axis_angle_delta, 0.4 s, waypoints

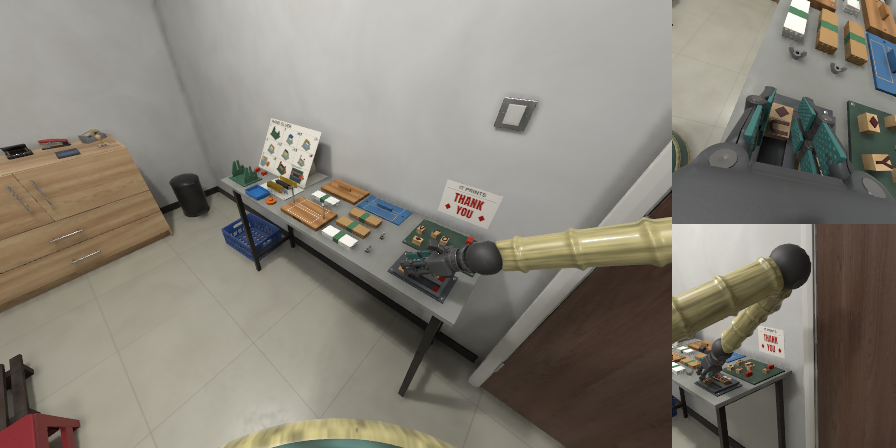R 675 -259 52, 52 55 -65, 74 -67 3, 32. Base. Camera 138 -3 640, 79 -2 -61, -2 -100 0

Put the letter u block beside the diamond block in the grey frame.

position: 0.2 0.1 -0.3; rotation: 0.69 0.65 -0.33 1.5; gripper: 2.3
base: 0.0 0.0 0.0
